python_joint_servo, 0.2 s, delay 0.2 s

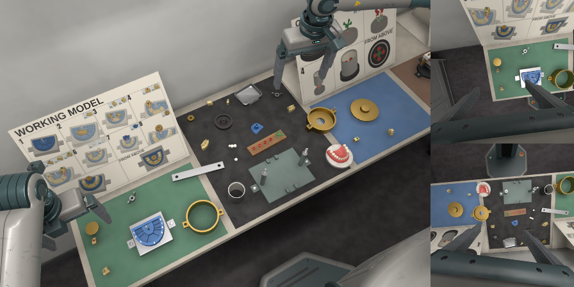R joints 119 27 -100 96 -64 91 -100, 587 -111 1125, 0 0 -100, 24 97 0, 118. L joints 114 77 -101 98 97 -101 20, 512 563 1030, 0 -1 -100, -1 -100 1, 128. Torso joints 660. Base. Camera 162 344 1810, 45 -20 -87, -47 -88 -4
right.servo_j([2.080, 0.478, -1.750, 1.667, -1.124, 1.592, -1.745])
right.gripper.move(0.118)
left.servo_j([1.982, 1.348, -1.756, 1.710, 1.693, -1.765, 0.354])
left.gripper.move(0.128)
torso.move(0.660)
base.move(0.000, 0.000, 0.000)

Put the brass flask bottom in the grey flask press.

right.servo_j([2.028, 0.681, -1.866, 1.871, -1.240, 1.470, -1.500])
left.servo_j([1.981, 1.348, -1.757, 1.708, 1.692, -1.764, 0.352])
